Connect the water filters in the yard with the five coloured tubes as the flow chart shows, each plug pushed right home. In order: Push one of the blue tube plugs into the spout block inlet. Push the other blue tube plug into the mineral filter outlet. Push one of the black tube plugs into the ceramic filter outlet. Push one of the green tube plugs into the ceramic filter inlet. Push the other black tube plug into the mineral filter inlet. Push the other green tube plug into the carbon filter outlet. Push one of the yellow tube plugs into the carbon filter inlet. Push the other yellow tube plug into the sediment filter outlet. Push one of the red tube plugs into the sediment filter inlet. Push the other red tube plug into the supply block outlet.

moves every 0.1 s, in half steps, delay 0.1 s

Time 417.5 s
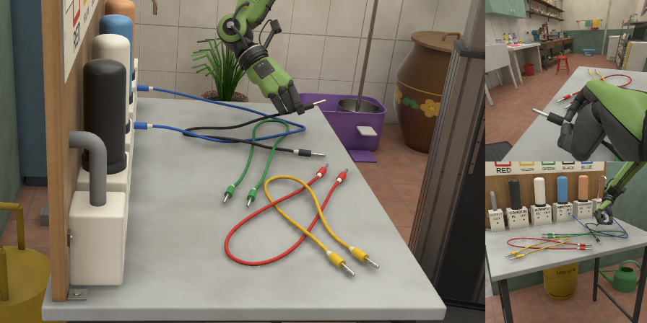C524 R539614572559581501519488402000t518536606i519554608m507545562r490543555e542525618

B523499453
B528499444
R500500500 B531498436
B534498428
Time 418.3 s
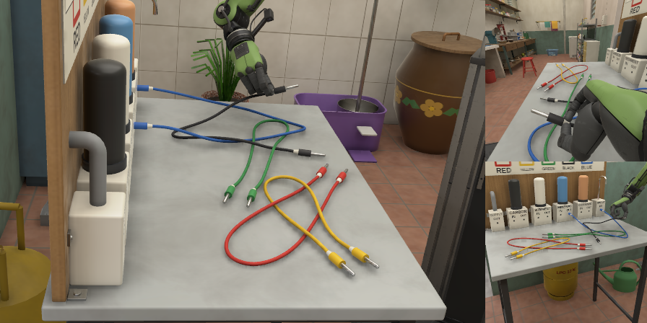C524 R525614599555581479481488403000t518536606i519554608m507545562r490543555e545525639

B531498439
B526498446
B521499456
B515499469
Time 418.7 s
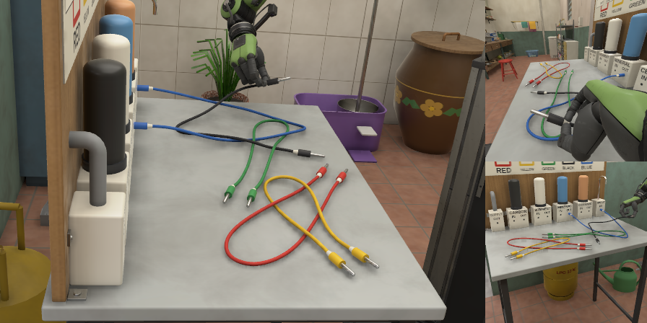C524 R522614612551581470463488408000t517536606i519554608m507545562r490543555e549525650

B509499481
R502500498
R501498496
R500498498
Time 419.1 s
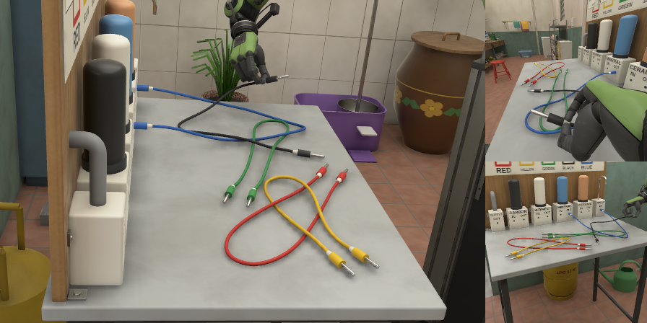C524 R522614615549581467459488409000t517536606i519554608m507545562r490543555e551525653

hold
hold
hold
R477506481500516500500 B500500500
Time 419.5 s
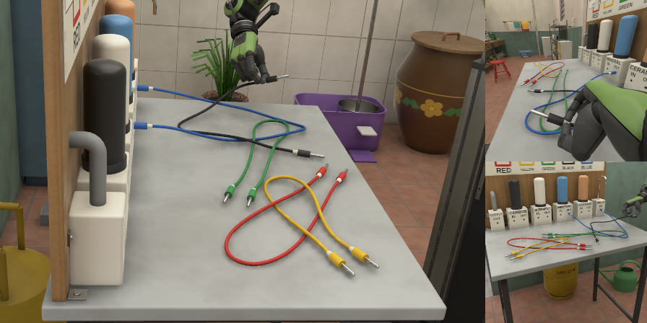C524 R522614615549581467459488409000t517536606i519554608m507545562r490543555e551525652

R452510462502532502500
R437512449508542498500t501509496i502491495
R429512442511546495500t501511494i502489493
R427510439513550495500t501513493i502488492
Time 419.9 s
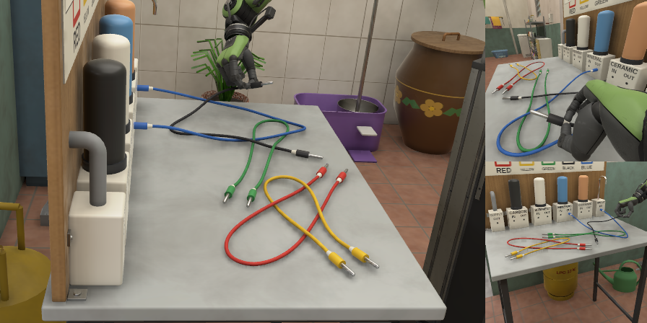C524 R511616607542581460439492421000t517536606i520554608m507545562r490543555e552527653

R427508441516552496500t502515492i501487491
R432506444515552501500t503516491i502485490
R439504448512552506500t503517490i503484489
R447502457508554508500
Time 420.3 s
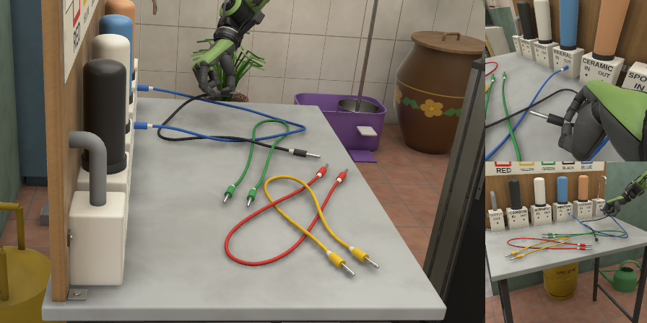C524 R496617594527585455414500449000t517537606i519553608m507545562r490543555e549526651

R455502463505554513500
R462500470502552516500
R470498476500552516500
R475498481499554515500t503516491i503486491
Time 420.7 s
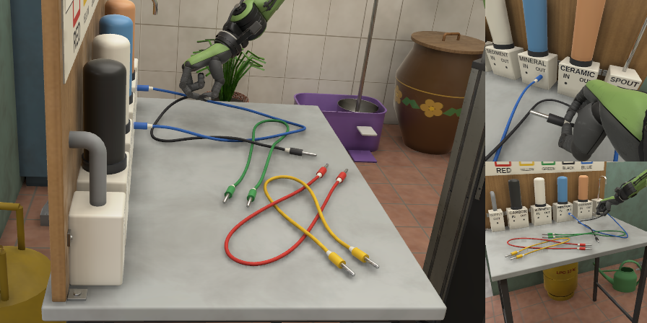C524 R486618587500588452401493486000t516537606i519553608m507545562r490543555e551531651

R478498484501554514500t503514492i503487492
R481498490502554510500t502512494i502489494
R484500493501556504500t502511494i502490494
R485500497500556500500t502509496i502491495
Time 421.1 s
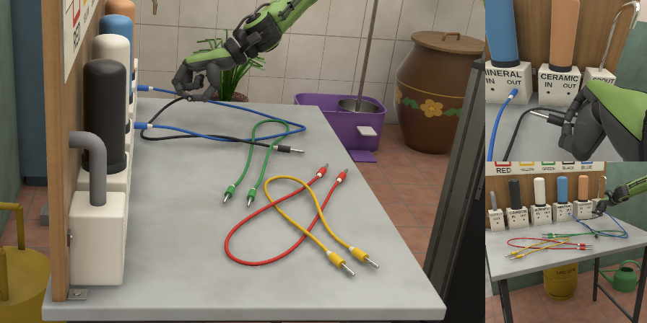C524 R480617584475587458405485526000t516537606i519553608m507545562r490543555e559546651

R485500499501554496500t502510495i501490494
R487498505500554492500t502509496i501491495
R488498511500556490500t502511495i500490494
R491498514501554487500t502509496i499492495
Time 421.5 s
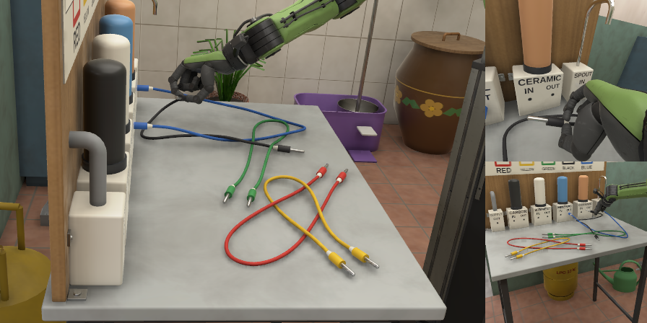C524 R477617585463588471423489562000t516536607i522553609m507545562r490543555e562563641

R495498515501554485500t502510495i498491494
R500498516499554486500t503509495i498492495
R501496514498554484500t503511494i498491494
R503496512500552482500t503512493i497490493
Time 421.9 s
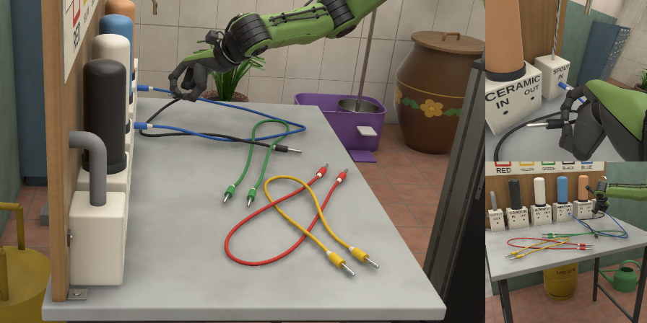C524 R476617589464592485453496588000t516537606i523553608m507545562r490543555e560572627

R504498507500550482500t504514492i500487491
R502504502498548480500t505513493i503488492
R497512495496542480500t504511494i502489493
R482520492495528485500t504508496i502492495
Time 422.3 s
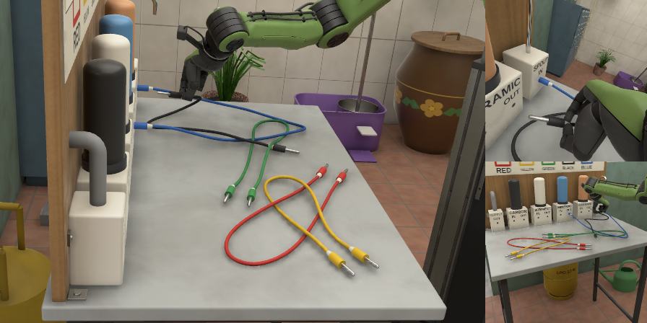C524 R477618589474596495488502599000t514537606i519553608m507545562r490543555e554574612

R470524493494512491500
R479516497495504497500t504509495i500491494
R494504499t503511494i498490493
Rt503510495i497491495
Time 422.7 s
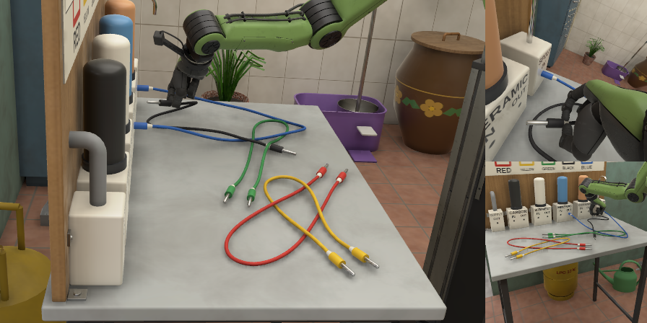C524 R473622588479598493498506600000t516537606i524552608m507545562r490543555e549572602

Rt503509496i498492496
Ri498492495
hold
R498500500
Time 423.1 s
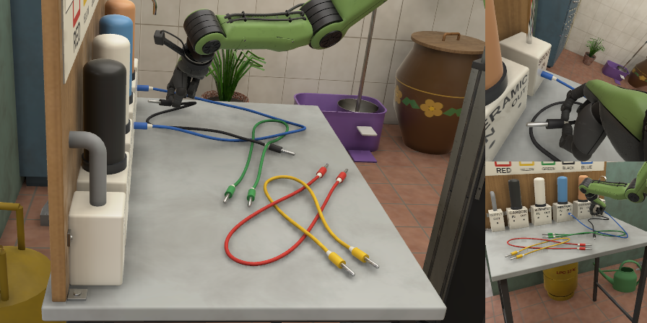C524 R473622588479598493498507600000t515537607i522553609m507545562r490543555e549572602

hold
hold
hold
hold
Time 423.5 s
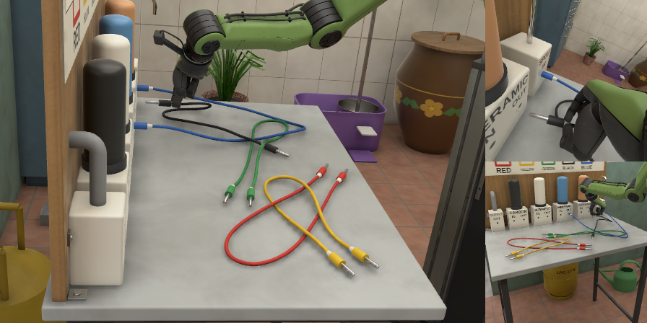C524 R473622588479598493498507600000t515537607i519553609m507545562r490543555e549572602

hold
hold
hold
R500500500
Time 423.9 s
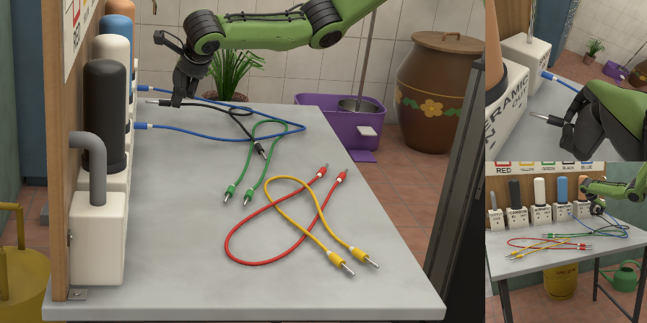C524 R473622588479598493498507600000t515537607i519553609m507545562r490543555e549572602

hold
R498500500
R493504504498508502500
R487506505497512505500
R490504502498508502500
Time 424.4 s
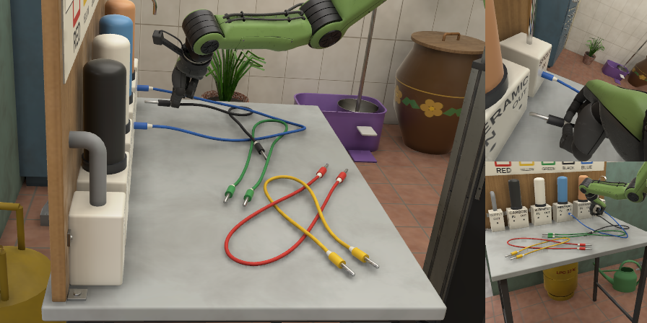C524 R472623589478597493500507600000t515537607i519553609m507545562r490543555e548572601

hold
hold
hold
hold
R492500500498500500500
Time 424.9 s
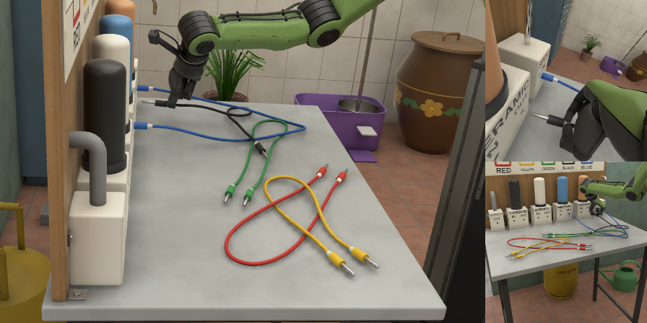C524 R471623589477597493503508600000t515537607i519553609m507545562r490543555e547571600

R483500498
R481498496496498499500
R483498496
R489500498498500500500
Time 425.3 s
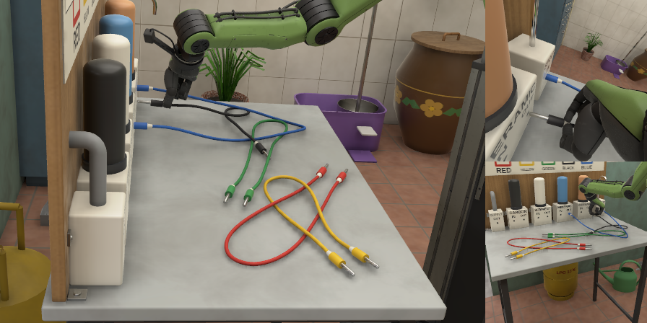C524 R468623589477597491503510599000t515537607i519553609m507545562r490543555e545569598

hold
hold
hold
R502490498
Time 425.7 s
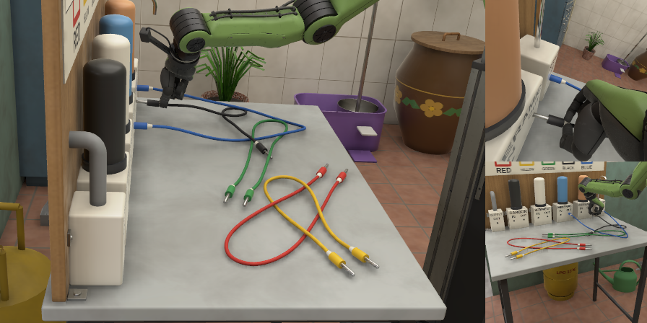C524 R466623588477597490503511599000t515537607i519553609m507545562r490543555e545569597

R501484494
R497486495
R495494497498500502500
R491500498498500509500
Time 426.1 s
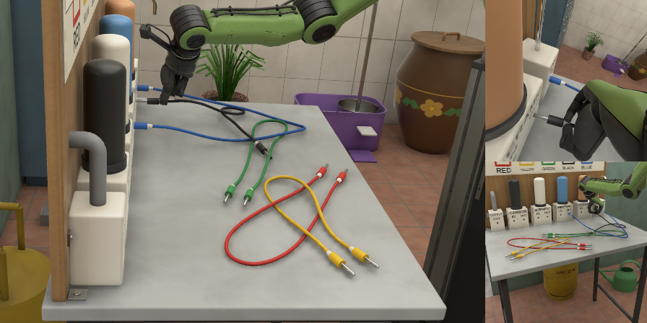C524 R466621588477597490503511599000t515537607i519553609m507545562r490543555e544568597

R485500499497498515500
R481498498496496517500t504510495i502490494
R477498497494496520500t504512494i503488493
R474498496494496520500t504514492i503487491
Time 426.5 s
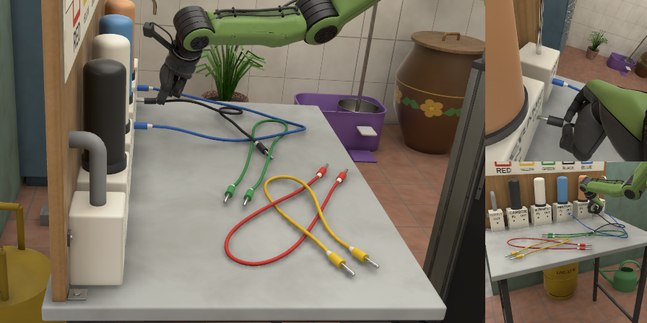C524 R464621587469594488501513599000t515537607i519554609m507545562r490543555e546569600

R472496496494496518500t504516491i503485490
R466496495494498512500t505517490i504484489
R464494496495498505500t505519488i504482487
R470494496497498503500
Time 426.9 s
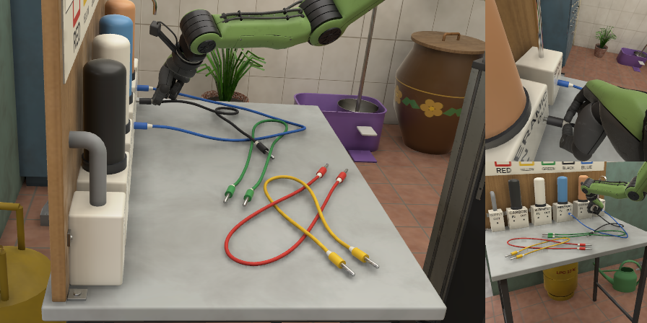C524 R461622587460590484498517599000t515537607i519553609m507545562r490543555e547571602

R481494496
R487496499499498504500
R496498499
R500498500
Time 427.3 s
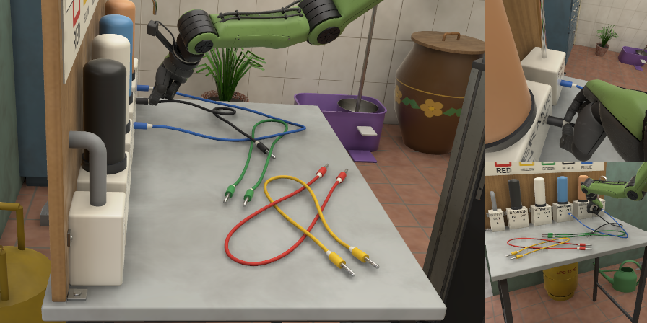C524 R460622587459590483497517598000t515537607i519553609m507545562r490543555e547570602

R504498501
R504498499500500500500
R504498499
hold
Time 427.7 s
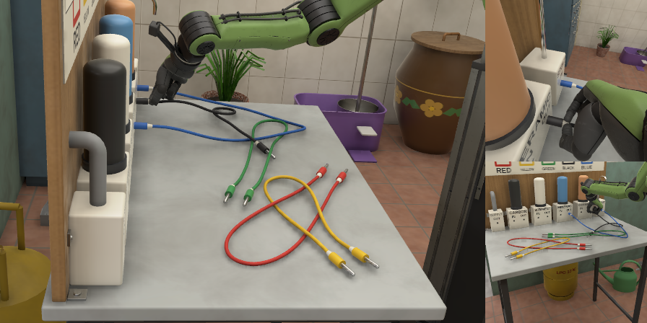C524 R460622587458589483497517599000t515537607i519553609m507545562r490543555e548571603

hold
Rt504516490i503485489m500500501r500500501
R502498500t503507496i501496495m500499505r500498505
Rt502496498i499508498m500497508r500499507
Rt502491500i498513499m499499507r500498509
Rt502491501i498514500m499500506
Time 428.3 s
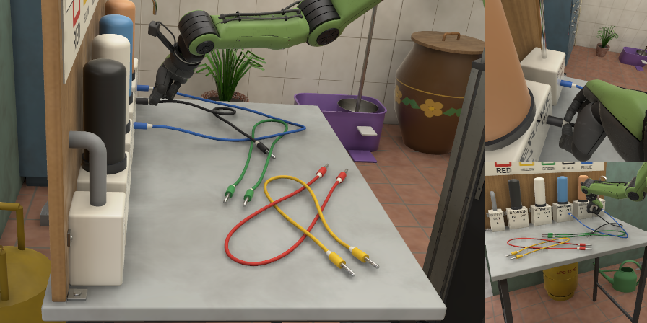C524 R460622587459590483497517599000t516536607i519555607m507544567r490541560e547571603

R502496500500498500500t501493501i499507501m500501505r500499504
R510472498504496501500t500498500m500500502
R523448491508492500500m500500502
R537448471508478500500
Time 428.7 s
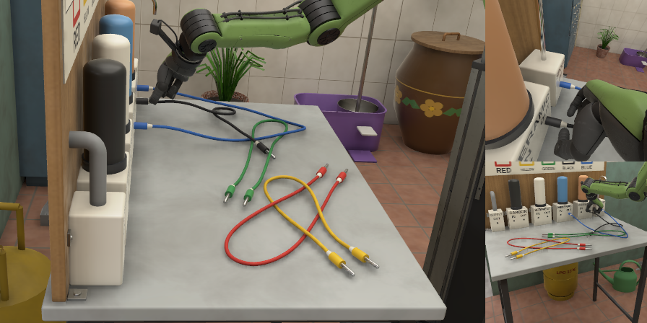C524 R461619587458590484495515599013t518527607i517567608m506544574r490540566e548571604

R546464451508462498500
R554480432507448494500
R558494419507440494500
R560504411503436495500
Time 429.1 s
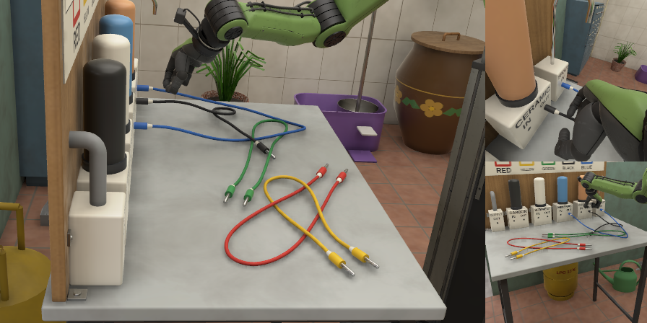C524 R471610577464591480470509595012t517528607i517567608m506543574r490540566e553574610

R560508404502436498500
R559512400500436498500
R559516396498438500500
R558518395498438500500
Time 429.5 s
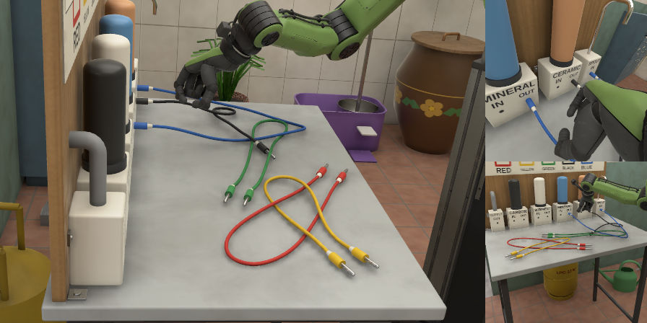C524 R484612557479592468429508570012t517528607i517567608m506543574r490540566e561580609

R562520394498438502500
R565520397501438506500
R566518401504438507500
R561520408504444509500
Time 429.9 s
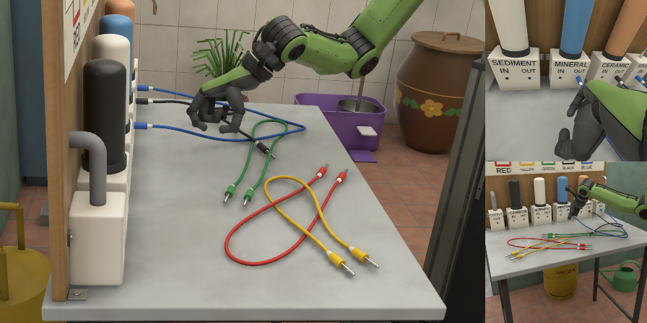C524 R498616534494592462405507531012t517528607i517567608m506543574r490540566e571588601

R551526419504452509500
R538538442503464505500
R523544466503478503500
R511532485500490502500
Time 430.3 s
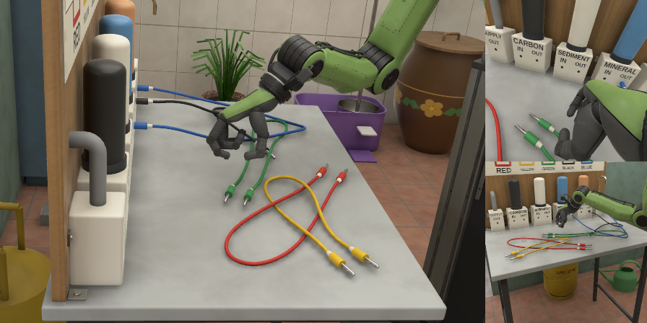C524 R509621518502594465400500495012t517528607i517567608m506543574r490540566e580592592

R505512495
hold
hold
R492508494500500500500
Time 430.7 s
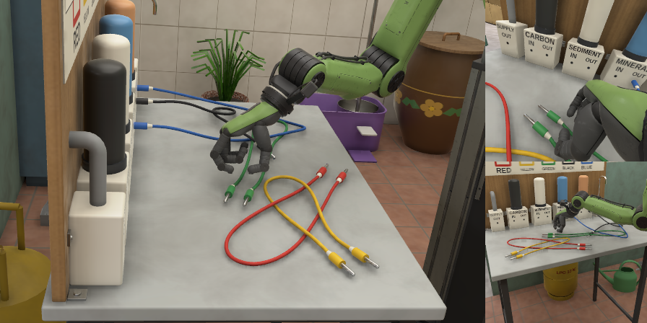C524 R510626516503594465400500490012t517528607i517567608m506543574r490540566e582593591

R485518487500498500500
R484524485
R490528490500498500500
R495524497
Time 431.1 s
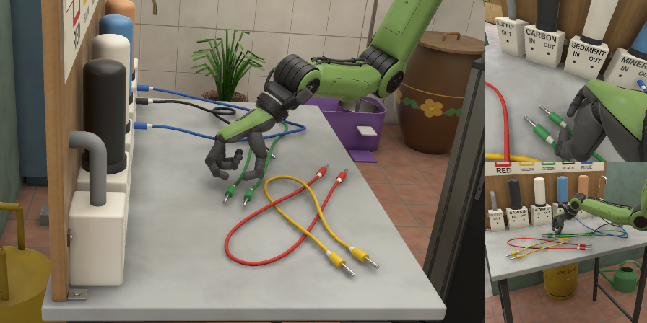C524 R508629514503594465401500490012t517528607i517567608m506543574r490540566e580592588

R500518500
R500510500
hold
hold
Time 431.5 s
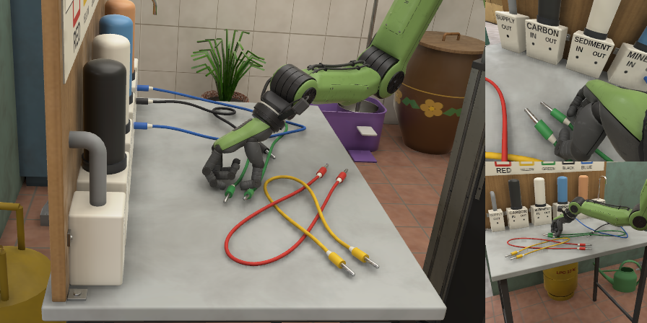C524 R507633513504594465401500489012t517528607i517567608m506543574r490540566e581592587

hold
hold
hold
R498504502
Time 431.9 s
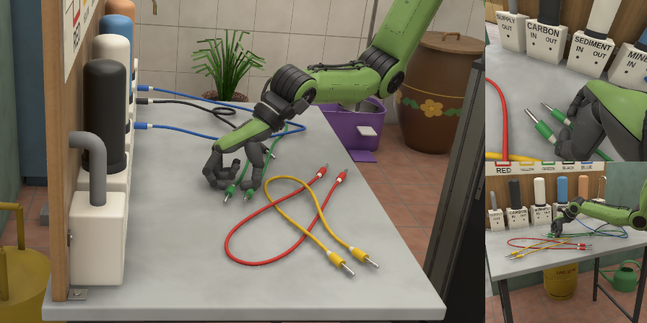C524 R507633513504594465401500489012t517528607i517567608m506543574r490540566e581592587

Rt501504500i501496500
Rt501505500i501495500
Ri501495500
Ri500495500
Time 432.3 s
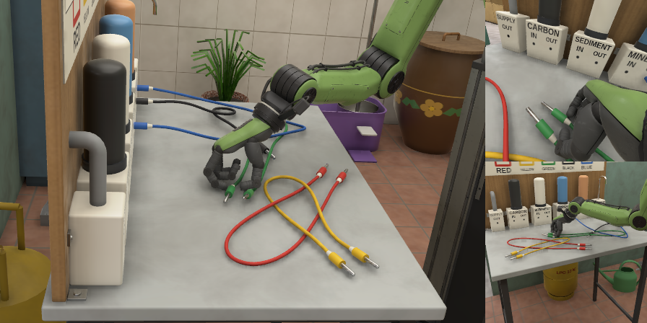C524 R507633513504594465401500489009t517529607i518564608m506543574r490540566e581592587

Ri500495500
Ri500495500
Rt500503500i501495500
Rt500504500i501495500
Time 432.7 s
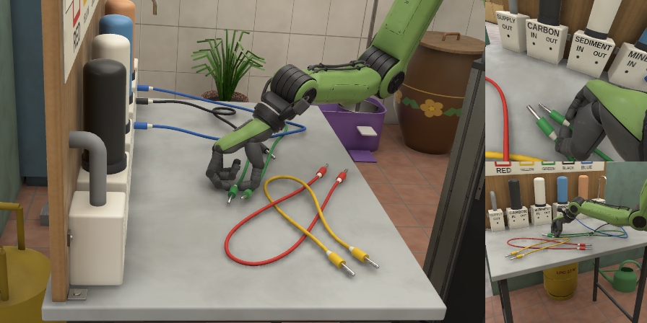C524 R507633513504594465401500489004t518531607i518558608m506543574r490540566e581592587

Rt499505500i500495500
Rt499501499i500497499
Rt500506496i501493496m500500499r500500499
Rt501513493i503488492m500500497r500500497
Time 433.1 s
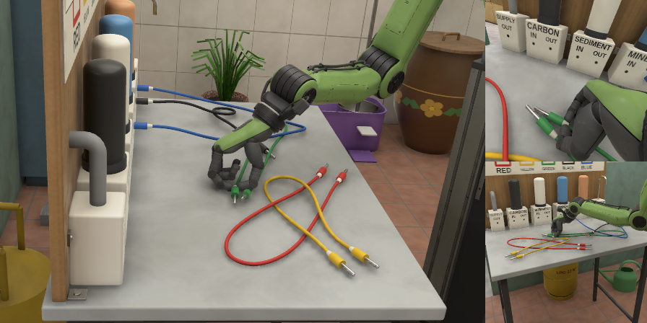C524 R507633513504594465401500489000t518534607i519554609m506543574r490540566e581592587

R498500502t502518490i504484489
R500488502497502503500m500500497r500500497
R500474500491502504500t501517491m500500497r500500497
R500462500483504508500m500500497
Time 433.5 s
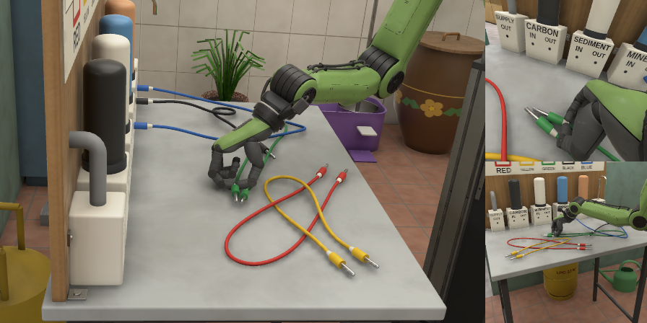C524 R507632513503593464401499490000t519535606i519552607m506543571r490540563e581592588

R500456500478506511500i503485490m500500497r500500497
R502470500483504508500m500500497r500501497
hold
R500500500i503484489m500500497r500501497
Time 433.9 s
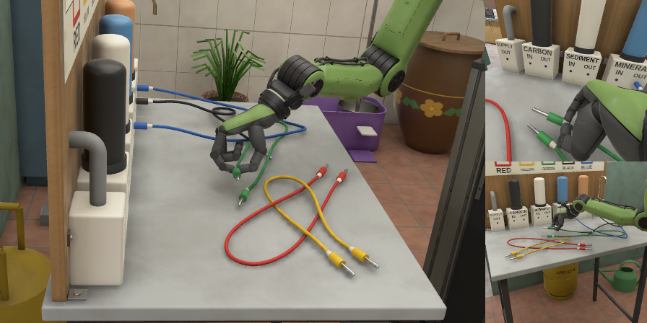C524 R507624513496588453401492493000t518536606i519553608m506543567r490541559e582593593

hold
R499498504500502498500
R489486525499512494500t501517490m500501498r500501499
R478474548500524490500
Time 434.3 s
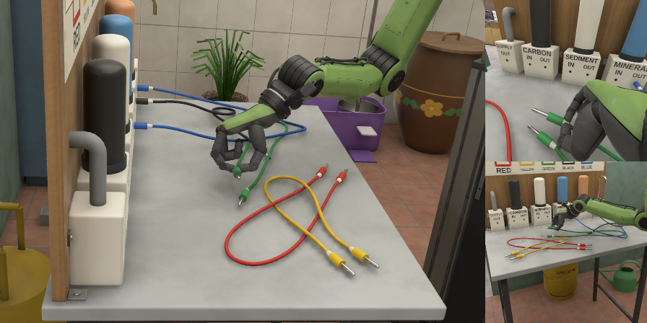C524 R507624513496588452400492494000t518536606i519553608m506543565r490542557e582593593

R474470559499532486500
R475472561499534486500
R475476561501534487500
R475478563502536489500
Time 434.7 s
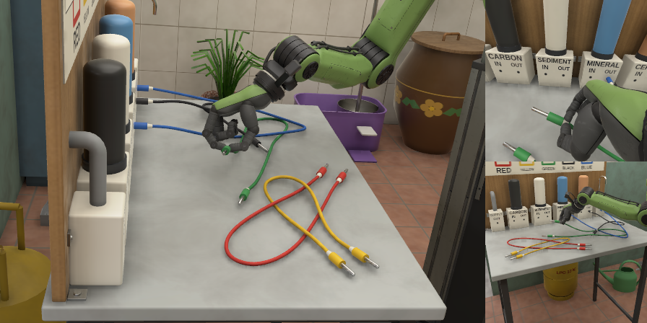C524 R502618525494588453401501516000t518536606i519553608m506544563r490543556e577590600

R477478563500536492500
R479478562500536492500
R480480564503536493500
R479482562503536493500
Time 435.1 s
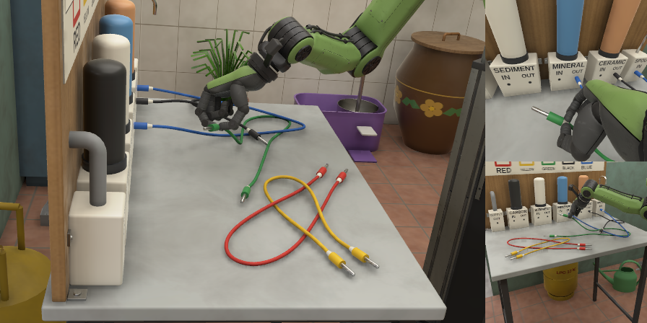C524 R497613538487588455409508542000t518536606i519552608m506545563r490543556e571587607

R481488560505536493500
R480492556505536493500
R479498552503536493500
R479500550503536493500
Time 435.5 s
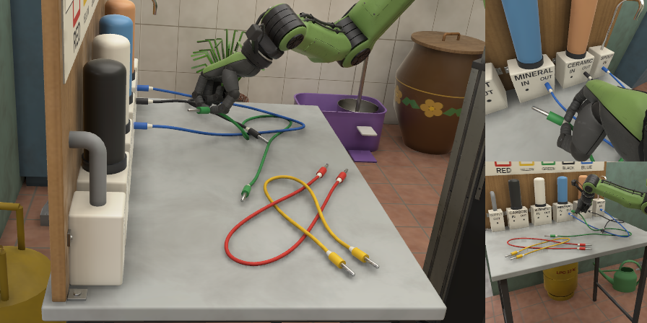C524 R492611551480590462425511565000t518536606i519553608m506545563r490543556e566583611

R480502546503536493500
R479506544505536493500
R481508541505536493500
R483508541505536493500
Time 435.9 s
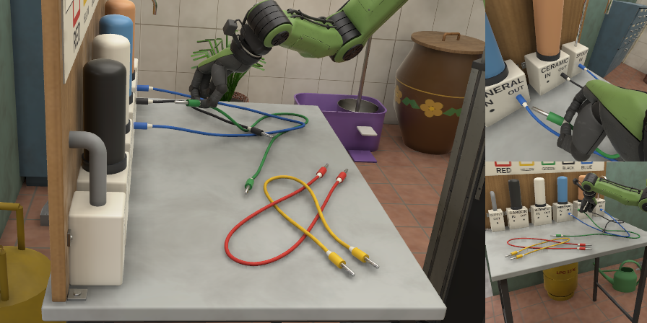C524 R488612562475592470446513583000t518536606i519552608m506544563r490543556e561580610

R482510539503536493500
R480516537503536493500
R473526533502534491500
R467534528500532492500
